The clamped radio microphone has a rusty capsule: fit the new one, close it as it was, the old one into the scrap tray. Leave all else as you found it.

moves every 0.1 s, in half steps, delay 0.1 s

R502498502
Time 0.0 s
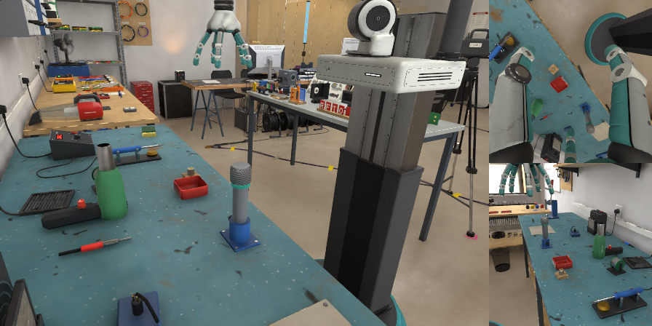C522 R486519513500600500547500412158t500410647i585472647m553573647r447573647l415472647e571401510

R504502487500514500500t500504500i496501500m498497500r502497500l504501500
R507508467500538500500t500507500i493502500m496494500r504494500l507502500
R511514446500560500500t500510500i491503500m494492500r506492500l509503500
R515518431500576500500t500510500i490503500m494492500r506492500l510503500
R516518425500584500500t500509500i490504500m494491500r506491500l510504500
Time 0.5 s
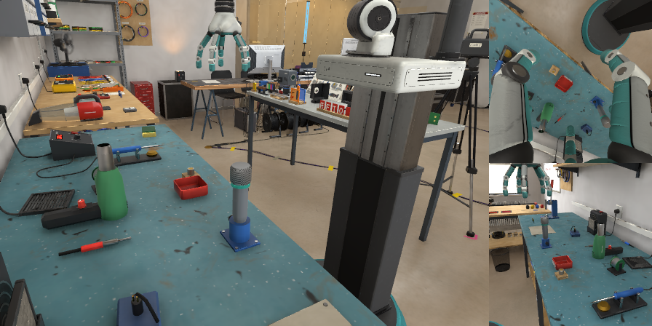C522 R487521504500600500516500401146t500419647i577475647m548566647r452566647l423475647e571401508

R516520425498586500500t500506500i490504500m494491500r506491500l510504500
R514522425498586500500t500505500i490504500m494491500r506491500l510504500
R514520425500586500500t500505500i490503500m493491500r507491500l510503500
R514520425500586500500t500507500i489503500m493491500r507491500l511503500
R516520425498586502500t500508500i489503500m493491500r507491500l511503500
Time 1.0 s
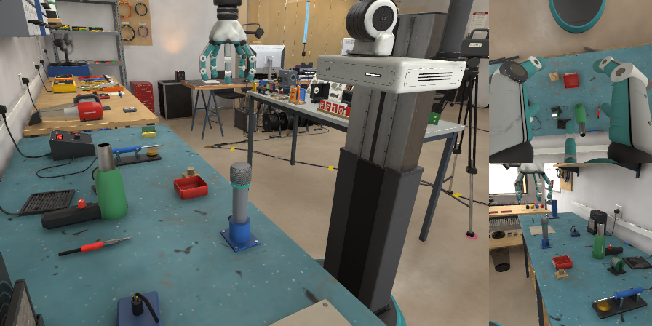C522 R491527483500600501440501420118t500429647i562480647m538553647r462553647l438480647e569402502

R516522427498586500500t500508500i489503500m493491500r507491500l511503500
R516522427498586500500t500508500i489504500m493491500r507491500l511504500
R514522427498586500500t500509500i489504500m493491500r507491500l511504500
R514522427498586500500t500509500i494502500m497496500r503496500l506502500
R514524427498586500500t500509500i495502500m497495500r503495500l505502500
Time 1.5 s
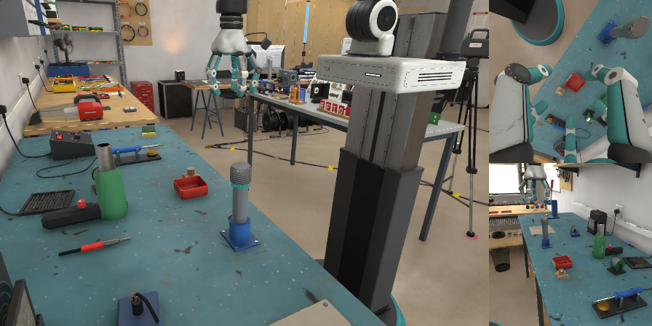C522 R495534463500600501401500488088t500442647i547485647m529540647r471540647l453485647e566404495

R514524427498586500500t500509500i496501500m498496500r502496500l504501500
R516526429498588500500t500505500
R514526429498588500500t500506500
R514526427500586500500t500503499i496501499m497497499r503497499l504501499
R514528427500586500500t500502500i499500500m499500500r501500500l501500500
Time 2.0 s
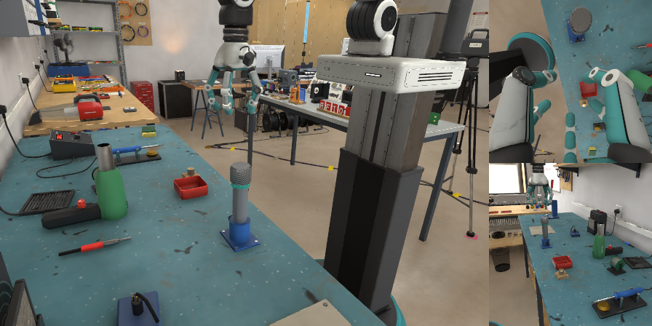C522 R498541442500600500423500564074t500453647i542486647m526535647r474535647l458486647e561409485

R516530427498590500500t500501500m499500500r501500500
R514532427498592502500t500502500i501500500m501501500r499501500l499500500
R514534429498590502500
R515538431498590500500
R513542436498590500500
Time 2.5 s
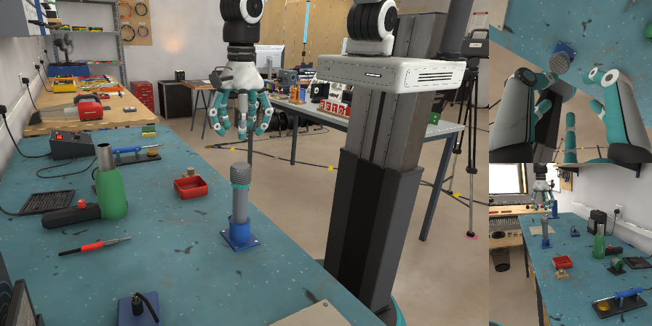C522 R502550422500600501496499600072t500455647i541487647m526535647r474535647l459487647e557416472

R509544450498578500500
R506540469498560500500
R504524487498536500500
R504508499500514500500
R503498504
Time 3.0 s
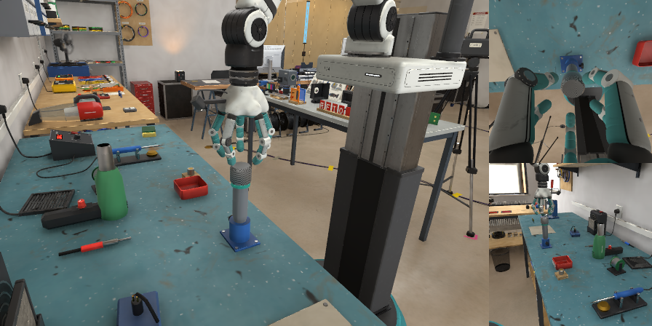C522 R503560411500600500548500588072t500456647i541487647m526535647r474535647l459487647e553424463

hold
hold
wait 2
R501496506
hold
hold
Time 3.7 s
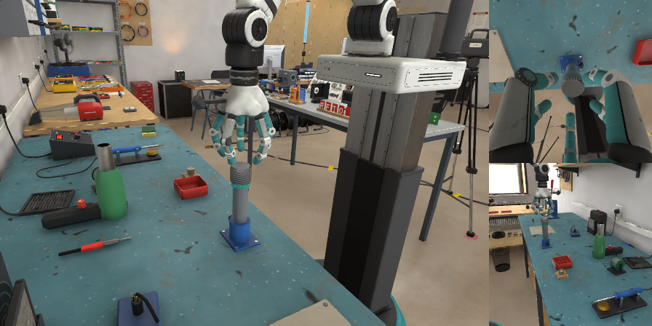C522 R504560412500600500549499587072t500456647i541487647m526535647r474535647l459487647e553424463

hold
R499516506t500503500i497501500m498498500r502498500l503501500
R495534509t500505500i495502500m497496500r503496500l505502500
R495542509t500505500m497496500
R497536505t500505500i495502500m497496500r503496500l505502500
R499526504t500505500i495501500m497496500r503496500l505501500
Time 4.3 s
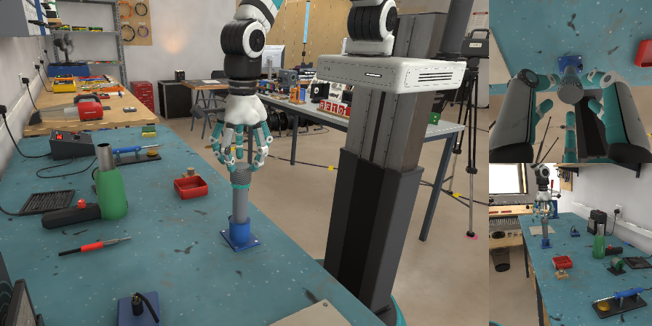C522 R503566413501600501549499587064t500460647i538488647m524533647r476532647l462488647e551428461

R501514504t500505500i495501500m497496500r503496500l505501500
R501506504t500505500i495501500m497496500r503496500l505501500
Rt500505500i495502500m497496500r503496500l505502500
R500498502t500505500i495502500m497496500r503496500l505502500
Rt500500499i495502500m497496500r503496500l501500500
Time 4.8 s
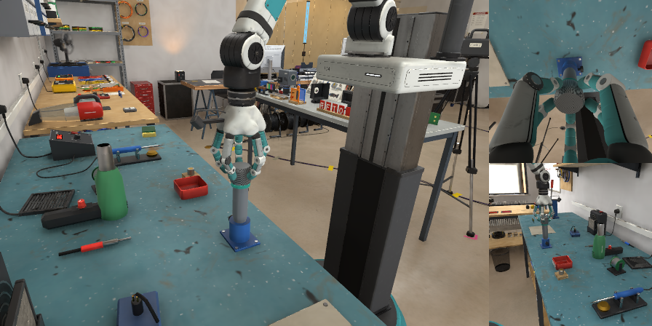C522 R503570413500600500549499587051t500467647i531490647m520527647r480527647l469490647e549430460

Rt500499500i495502500m497496500r500499500
Ri499500500m497496500
R501498504498498500500t500505499i494502498m497496498r504495498l507502498
R501498504498484500500t500512496i485505493m492489493r510487493l517506493
R500498502500466500500t500518492i477508487m487482488r515480488l525508488
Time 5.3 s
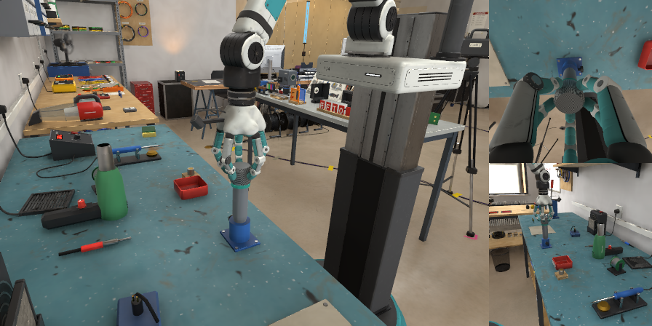C522 R503570413500600500548500588047t500467647i528491647m517523647r481525647l469490647e549430460

R502498502500436500500t500518491i476507486m487480487r516480487l525510486
R503498504500408500500t500517492i475504487l524512487
R503496504500394500500m490479488r517482488l523514488
R503496504500392500500i475502488l522514488
R503496504500392500500
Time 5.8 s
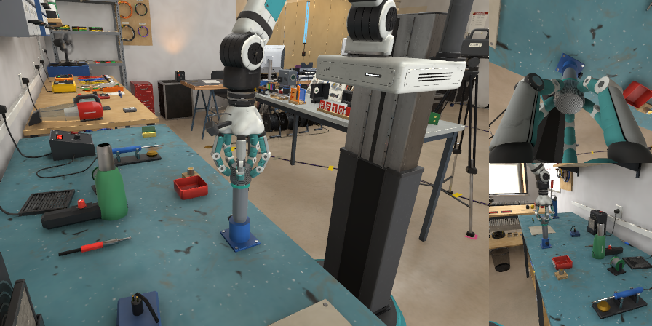C522 R502571412500600500486500599043t500469646i527493646m515523646r482523646l472489646e549430460

R503496506500392500500
R503496506500392500500
R501496506500392500500
R501496506500394500500
R501496506500394500500
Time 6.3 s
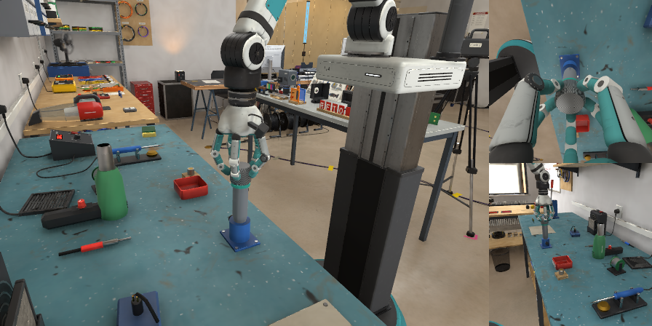C522 R502570412500600500409500541043t500469646i528492647m517523646r484524646l472490646e550430460

R501496506500392500500
R501496506502392500500
R501496506502394500500
R501496506500394500500i474504487m487481489r512480489
R501496506500392500500
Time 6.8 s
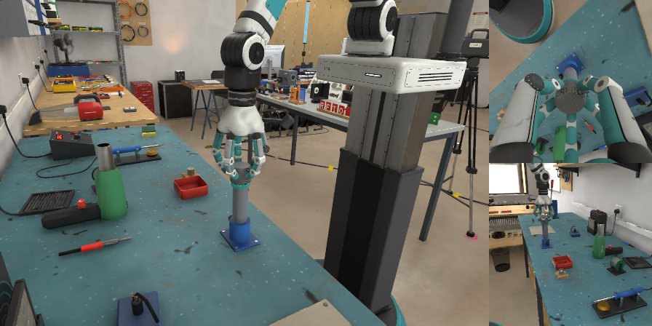C522 R503570412500600500411500454043t500470646i528492647m517523646r484525646l472491646e549430460

R501496508502392500500
R501496506502394500500m486480488
R501496506500394500500
R499496508500392500500
R499496506500392502500
